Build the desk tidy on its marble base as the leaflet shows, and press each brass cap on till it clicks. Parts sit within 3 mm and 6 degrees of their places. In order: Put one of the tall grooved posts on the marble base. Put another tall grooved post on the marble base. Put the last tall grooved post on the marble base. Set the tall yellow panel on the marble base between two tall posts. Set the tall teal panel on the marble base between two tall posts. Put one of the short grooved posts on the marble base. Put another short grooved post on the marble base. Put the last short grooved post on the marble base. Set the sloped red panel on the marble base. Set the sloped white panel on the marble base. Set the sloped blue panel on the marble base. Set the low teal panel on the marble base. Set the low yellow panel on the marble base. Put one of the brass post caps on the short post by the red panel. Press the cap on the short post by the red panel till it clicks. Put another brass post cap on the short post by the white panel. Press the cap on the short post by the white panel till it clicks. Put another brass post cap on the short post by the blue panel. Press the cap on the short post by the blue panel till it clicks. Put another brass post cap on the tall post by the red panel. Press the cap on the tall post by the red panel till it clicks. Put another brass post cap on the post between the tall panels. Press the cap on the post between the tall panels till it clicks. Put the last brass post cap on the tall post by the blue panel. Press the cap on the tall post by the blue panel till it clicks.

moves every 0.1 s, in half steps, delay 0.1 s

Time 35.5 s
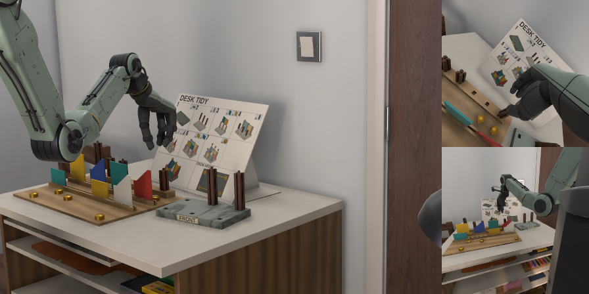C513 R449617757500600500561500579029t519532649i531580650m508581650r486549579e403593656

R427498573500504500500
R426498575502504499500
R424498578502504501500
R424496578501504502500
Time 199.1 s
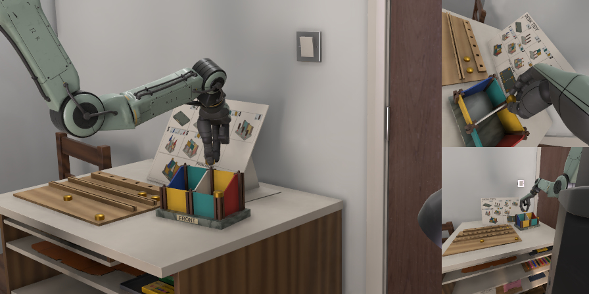C513 R491620714501600500511500599015t520538649i531576650m508570650r486552568e420575638

Rm500497499
hold
hold
R502502499503500497500
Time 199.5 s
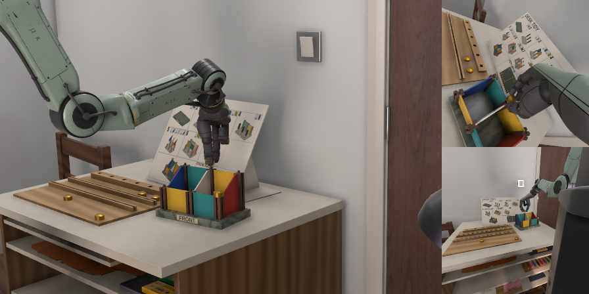C513 R490620714501600500511500599016t520538649i531576650m508571649r486552568e420575638

R503506497505500496500
R503510497
R501510498
R499506498
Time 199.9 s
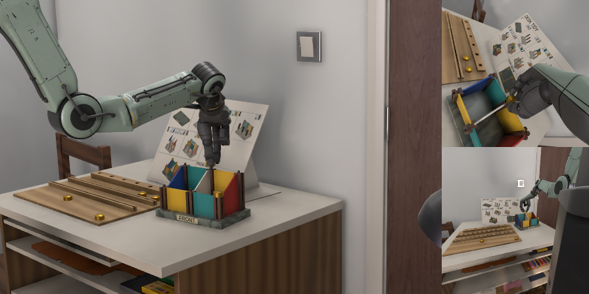C513 R491621714502600502511497599016t520538649i531576650m508571650r486552568e419575637

hold
R500500500
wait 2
R500502500
R500504500t501509498i498493498m500498499
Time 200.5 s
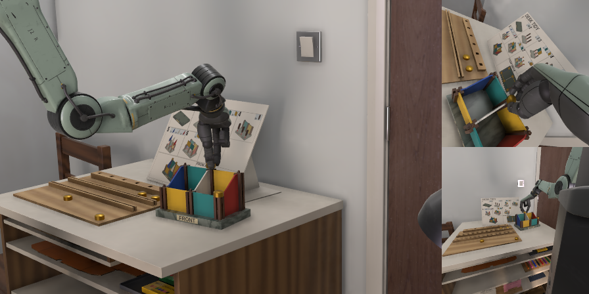C513 R491622714502600502511497599016t520538649i531576650m508571650r486552568e419575637

R500504500t500503499i499498499m500499499
Rt500499500i500501500m500501500
hold
Ri500501500m500501500
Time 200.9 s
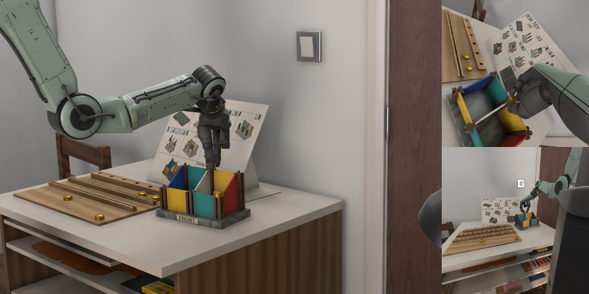C513 R491623714502600502511497599018t519537649i531576650m508571649r486552568e419575637

Rt500499500i500501500m500501500
Rt500497500i500503500m500503500
Rm500503500
Rm500504500r500499502
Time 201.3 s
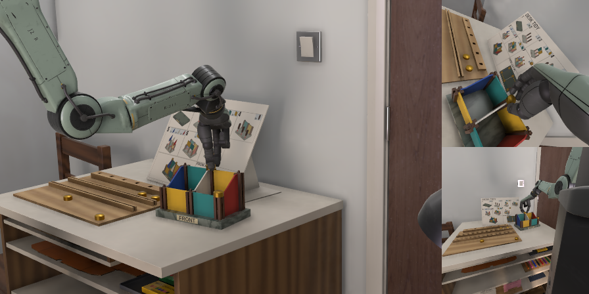C513 R491623714502600502511497599021t519535649i531578650m508573649r486552568e419575637

Ri500499500m500504500r501497507
R500498500t500503500i500498500m500499500r501497512
R498492499t500505500i500495500
R495486497i500495500
